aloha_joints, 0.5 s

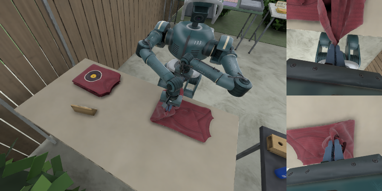R joints 99 -2 -101 61 -76 84 -127, 511 59 994, -1 1 -100, 15 -99 -1, 4. L joints 88 25 -85 130 103 -92 98, 236 51 994, -21 1 -98, -13 -99 2, 2. Torso joints 409. Base. Camera 991 132 1661, -57 -29 -77, -48 88 2
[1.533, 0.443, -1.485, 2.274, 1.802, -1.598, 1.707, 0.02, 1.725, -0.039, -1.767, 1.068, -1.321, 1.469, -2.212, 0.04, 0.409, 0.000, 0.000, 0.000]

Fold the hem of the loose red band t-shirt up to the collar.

[1.533, 0.441, -1.486, 2.273, 1.802, -1.598, 1.708, 0.00, 1.725, -0.037, -1.767, 1.070, -1.321, 1.468, -2.210, 0.01, 0.409, 0.000, 0.019, 0.000]
